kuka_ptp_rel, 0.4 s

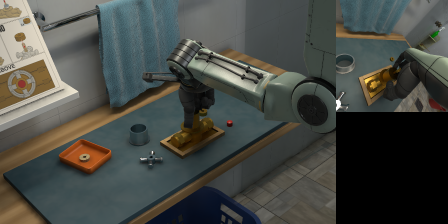R joints 16 -8 99 -32 -73 63, 442 -201 86, -1 1 -100, 26 -96 -1, 30, tips 22 22 129, 22 90 131, 8 52 89, -13 49 79. Torso joints 786. Camera -98 792 814, 45 -72 -53, -87 -50 -6

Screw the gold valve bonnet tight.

PTP_REL {A1 7.91, A2 -3.38, A3 3.05, A4 13.98, A5 13.74, A6 -31.18}
GRIP(29.6)
